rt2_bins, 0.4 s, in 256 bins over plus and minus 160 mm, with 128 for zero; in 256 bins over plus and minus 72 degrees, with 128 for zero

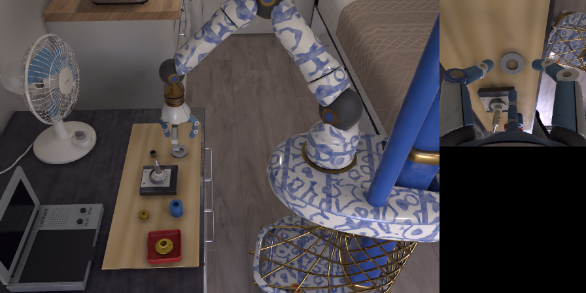R 531 -27 71, 1 1 -100, -93 37 0, 74, tips 0 -45 147, 39 23 146, -39 22 147. Base. Camera 211 856 911, 15 -71 -69, -98 -20 -1

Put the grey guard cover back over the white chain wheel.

0 128 128 122 128 128 128 122 128 128 128 128 128 128 128 128 128 128 128 128
